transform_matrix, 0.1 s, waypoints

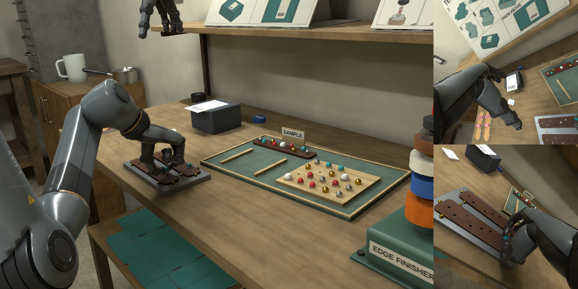R 481 -192 29, 5 -2 -100, 95 -32 5, 1, tips 17 33 107, 25 56 109, 6 45 63, -14 43 56. L 619 -94 323, 0 0 -100, -100 0 0, 96, tips 17 13 122, 29 -106 123, 6 -107 125, -18 -107 121. Camera -114 -773 392, 75 56 -35, 57 -82 -8
right matrix: 0.321 0.946 0.045 0.481 0.947 -0.320 -0.015 -0.192 0.000 0.048 -0.999 0.029; gripper: 0.001; thumb: 0.017 0.033 0.107; index: 0.025 0.056 0.109; middle: 0.006 0.045 0.063; ring: -0.014 0.043 0.056
left matrix: 0.000 -1.000 -0.001 0.619 -1.000 0.000 0.000 -0.094 0.000 0.001 -1.000 0.323; gripper: 0.096; thumb: 0.017 0.013 0.122; index: 0.029 -0.106 0.123; middle: 0.006 -0.107 0.125; ring: -0.018 -0.107 0.121

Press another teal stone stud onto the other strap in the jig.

right matrix: 0.316 0.948 0.044 0.480 0.949 -0.315 -0.015 -0.192 -0.001 0.047 -0.999 0.022; gripper: 0.000; thumb: 0.019 0.037 0.106; index: 0.025 0.050 0.105; middle: 0.006 0.044 0.064; ring: -0.013 0.042 0.057
left matrix: 0.000 -1.000 0.000 0.619 -1.000 0.000 0.000 -0.094 0.000 0.000 -1.000 0.324
